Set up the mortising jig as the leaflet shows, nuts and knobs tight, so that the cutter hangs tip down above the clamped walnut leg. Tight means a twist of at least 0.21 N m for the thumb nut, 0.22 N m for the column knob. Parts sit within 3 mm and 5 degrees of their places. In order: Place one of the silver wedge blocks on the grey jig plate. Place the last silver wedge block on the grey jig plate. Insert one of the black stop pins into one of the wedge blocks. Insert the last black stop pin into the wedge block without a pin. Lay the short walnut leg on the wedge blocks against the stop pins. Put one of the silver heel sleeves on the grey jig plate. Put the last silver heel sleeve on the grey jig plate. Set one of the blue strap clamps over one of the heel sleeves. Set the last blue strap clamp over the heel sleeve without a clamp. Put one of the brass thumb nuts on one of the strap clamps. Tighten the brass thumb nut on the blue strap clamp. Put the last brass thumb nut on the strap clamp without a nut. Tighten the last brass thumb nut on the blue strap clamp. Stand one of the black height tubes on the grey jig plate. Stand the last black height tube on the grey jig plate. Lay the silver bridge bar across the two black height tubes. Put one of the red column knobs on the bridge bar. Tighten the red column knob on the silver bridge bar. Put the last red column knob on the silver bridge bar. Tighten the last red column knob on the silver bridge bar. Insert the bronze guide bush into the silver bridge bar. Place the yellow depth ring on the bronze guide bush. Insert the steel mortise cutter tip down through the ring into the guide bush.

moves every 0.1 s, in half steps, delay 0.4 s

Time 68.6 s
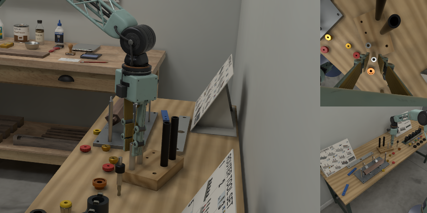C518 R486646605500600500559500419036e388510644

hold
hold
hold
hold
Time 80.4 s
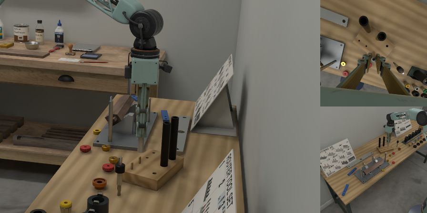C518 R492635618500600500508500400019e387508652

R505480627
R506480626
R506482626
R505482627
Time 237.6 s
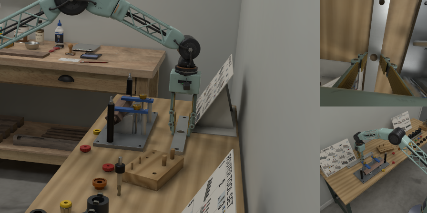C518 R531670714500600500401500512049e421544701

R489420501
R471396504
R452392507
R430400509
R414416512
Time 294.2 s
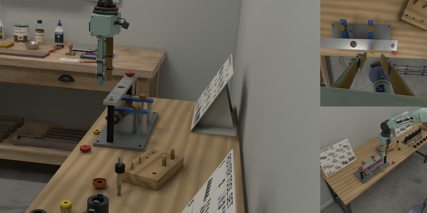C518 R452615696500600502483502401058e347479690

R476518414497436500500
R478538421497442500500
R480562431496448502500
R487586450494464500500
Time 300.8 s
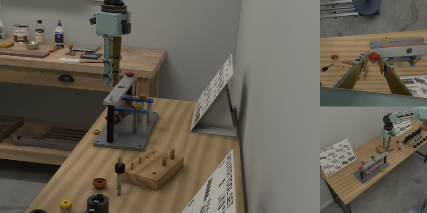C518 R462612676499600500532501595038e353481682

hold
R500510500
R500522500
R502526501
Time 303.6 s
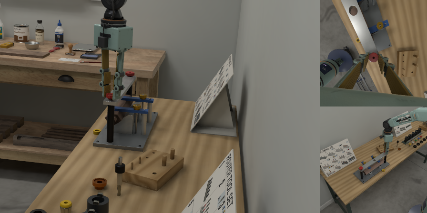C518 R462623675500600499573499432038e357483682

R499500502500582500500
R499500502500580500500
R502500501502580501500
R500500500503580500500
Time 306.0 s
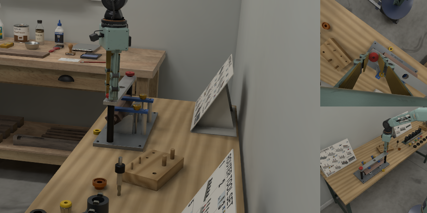C518 R462623675500600500467500594038e358484681

R497500500499500502511
R497500500499498502500
hold
hold
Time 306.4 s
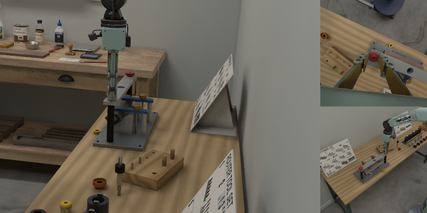C518 R462623675501600500486500599038e357483681

hold
R502500501500498500500
R502498501500482500500
R500496500500462500500
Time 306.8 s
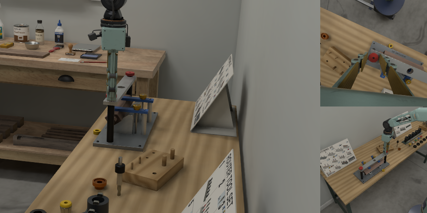C518 R462623675500600500486500599049e357483681

R498496499500442500500
R498500499500428500500
R500502500500424500500
R500500500500422500500
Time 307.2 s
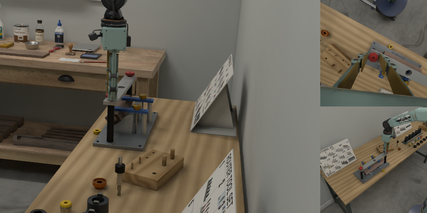C518 R462623676500600500480500598049e358484682

R500498500500422500500
R500500500500422500500
R500500500500422500500
R500500500499422502500
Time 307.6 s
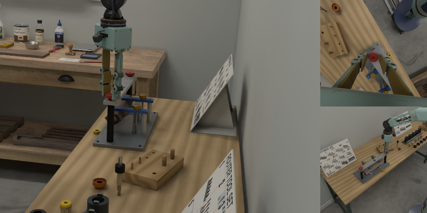C518 R462623676500600500429500570049e357483681

R500500500499422502500
R502502501500422500500
R500500500500424500500
R500500500500424500500
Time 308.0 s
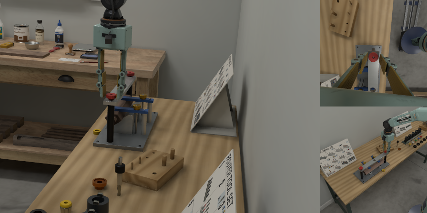C518 R462623675500600500401500517049e357483681

R500500500500422500500
R500500500500422500500
R500500500500422500500
R500500500500422500500
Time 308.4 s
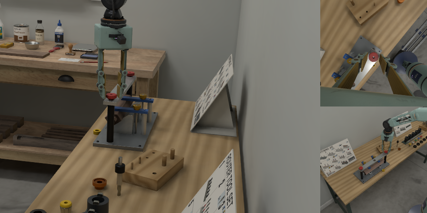C518 R462623676500600500409500458049e357483682

R500500500500422500500
R500500500500422500500
R500500500500422500500
R500500500500424500500
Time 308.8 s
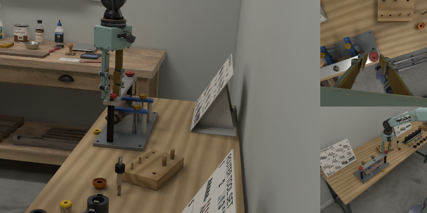C518 R462623676500600500450500413049e357483682

R500500500500424500500
R500500500499422502500
R500500500499422502500
R500500500500422500500
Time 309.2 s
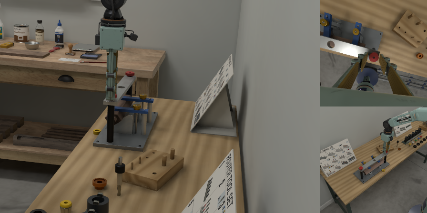C518 R462623676500600500508500400049e357483681

R498500499500422500500
R500500500500422500500
R500500500500422500500
R500500500500424500500
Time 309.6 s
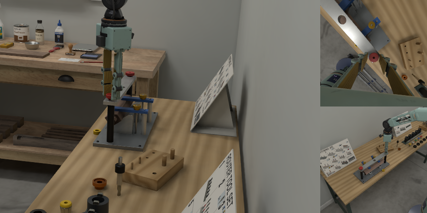C518 R462623676500600500564500423049e358484682

R500500500500424500500
R500500500500422500500
R500500500500422500500
R500500500500422500500
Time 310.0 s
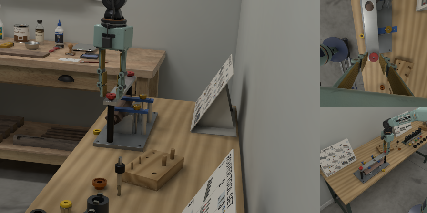C518 R462623676500600500596500473049e358484681

R500500500500422500500
R500500500500422500500
R500500500500422500500
R500500500500422500500
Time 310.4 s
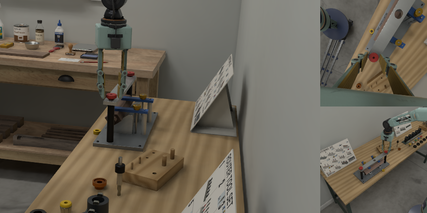C518 R462623676500600500597500525049e358484682

R500498500500430500500
R500500500500444500500
R500500500500464500460
R500500500500486500460
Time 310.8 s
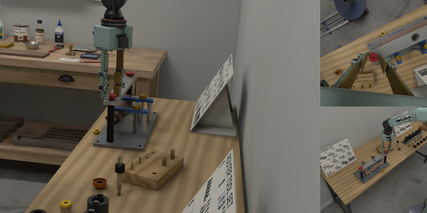C518 R462623676500600500565500576049e358484682

R500500500500498500460
hold
R500500500500500500460
hold
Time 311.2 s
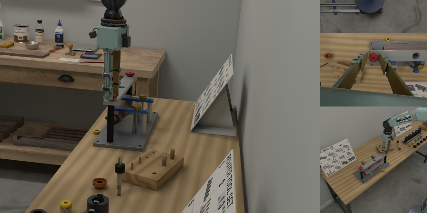C518 R462623676500600500525500597049e357483682

R500500500500510500500
R500500500500530500500
R500500500500550500500
R500500500500566500500
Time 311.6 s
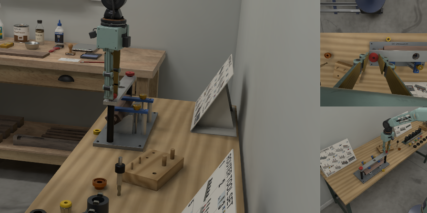C518 R462623676500600500525500597039e357483682

R500500500500576500500
R500500500500578500500
R500500500500578500500
R500500500500578500500
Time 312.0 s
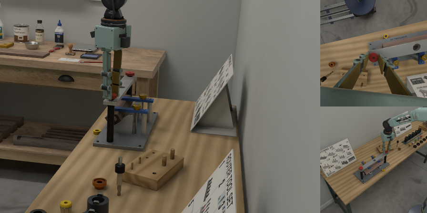C518 R462623676500600500552500586038e357483682

R500500500500578500500
R500500500500578500500
R498500499500578500500
R498500499500578500500
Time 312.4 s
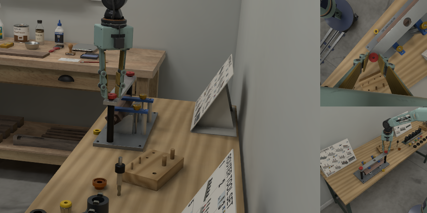C518 R462623676500600500591500541038e358484682

R498500499500578500500
R498500499498578499500
R497500500498578499500
R497500500500576500500
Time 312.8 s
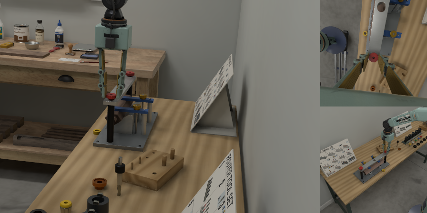C518 R462623676500600500598500481038e358484681

R497500500500578500500
R497500500500578500500
R497500500500578500500
R497500500500578500500
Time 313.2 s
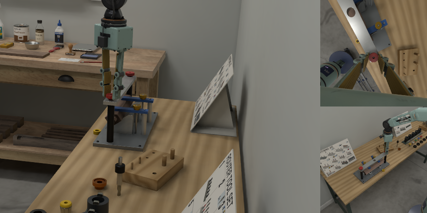C518 R462623676500600500570500429038e357483682

R497500500500578500500
R497500500502578501500
R499500502502578501500
R499500502502578501500
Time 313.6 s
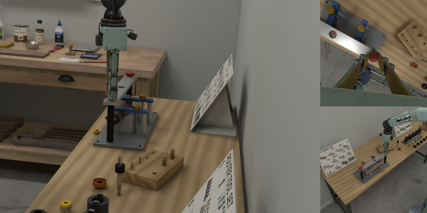C518 R462623675501600500517500401038e357483682

R499500502500578500500
R499500502500578500500
R499500502500576500500
R500500500500576500500
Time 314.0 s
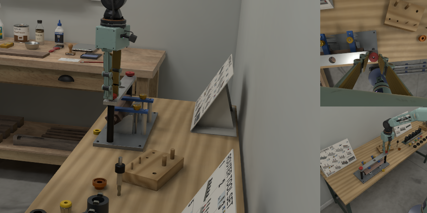C518 R462623675500600500465500406038e357483681

R500500500500578500500
R500500500500578500500
R498500499501578498500
R498500499501578498500
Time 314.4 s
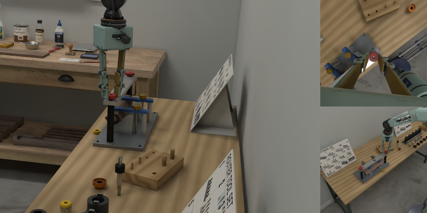C518 R462623676500600499414500449038e357483682

R498500499500578500500
R498500499500578500500
R498500499500578500500
R498500499500578500500
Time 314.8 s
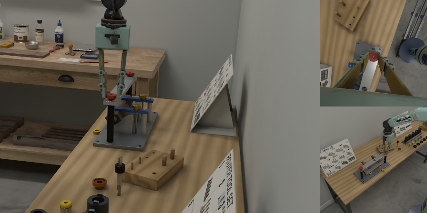C518 R462623676500600500400500500038e357483682

R497500500500578500500
R497500500500578500500
R497500500500574500500
R497500500500562500500
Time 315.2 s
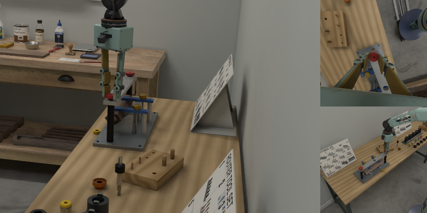C518 R462623676500600500423500563038e358484681

R497500500500546500500
R497500500500524500500
hold
hold
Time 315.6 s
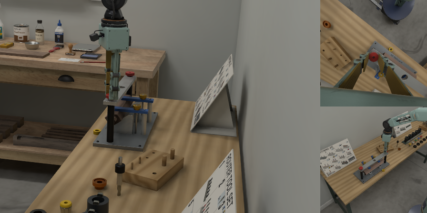C518 R462623676500600500470500595038e358484681

R497500500500500500515
R497500500500500500511
hold
hold
R500500500499494502500
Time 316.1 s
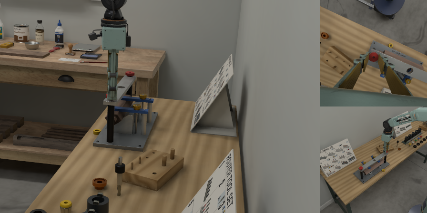C518 R462623675500600500485500599038e357483681

R500500500499478502500
R500500500500458500500
R500500500500440500500
R500500500500426500500
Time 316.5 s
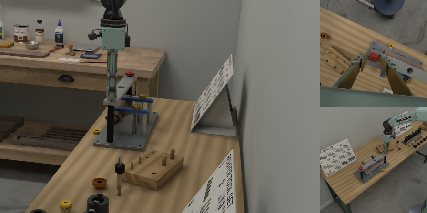C518 R462623676500600500486500599049e357483681

R500500500500422500500
R500500500500422500500
R500500500500422500500
R500500500500422500500
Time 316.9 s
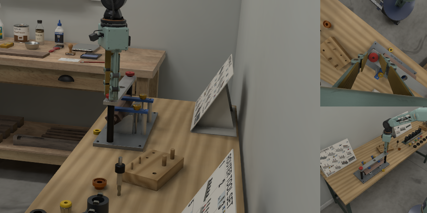C518 R462623675500600500457500590049e357483682

R500500500500422500500
R502500501500422500500
R500500500500422500500
R500500500500424500500
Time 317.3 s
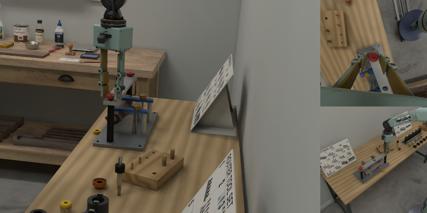C518 R462623676500600500413500549049e357483682

R500500500499424502500
R500500500499422502500
R500500500500422500500
R500500500500422500500
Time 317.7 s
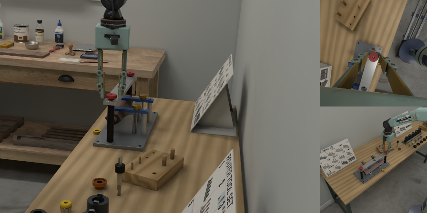C518 R462623676500600500400500498049e357483681

R500500500500422500500
R500500500500422500500
R500500500500424500500
R500500500500424500500
